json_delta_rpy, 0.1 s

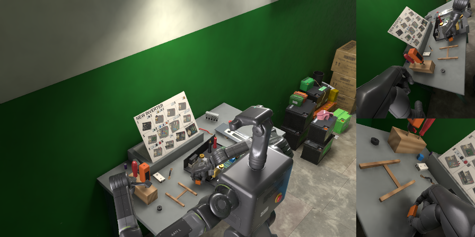R 386 -112 25, 0 0 -100, 89 46 0, 11, tips 15 29 124, 15 68 125, 6 44 67, -9 40 60, -21 39 54. L 366 342 273, 0 0 -100, -70 71 0, 27, tips 16 -18 107, 16 -76 107, 6 -43 74, -10 -40 66, -21 -39 60. Base. Camera -477 882 1375, 59 -57 -57, -70 -71 -1

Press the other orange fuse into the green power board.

{"right": {"position": {"x": 0.2, "y": -0.1, "z": 4.7}, "grip": 0.00, "middle": {"middle_x": 0.0, "middle_y": 0.0, "middle_z": -0.9}, "ring": {"ring_x": 0.1, "ring_y": 0.9, "ring_z": -1.5}, "little": {"little_x": -0.4, "little_y": 1.1, "little_z": -1.2}}}
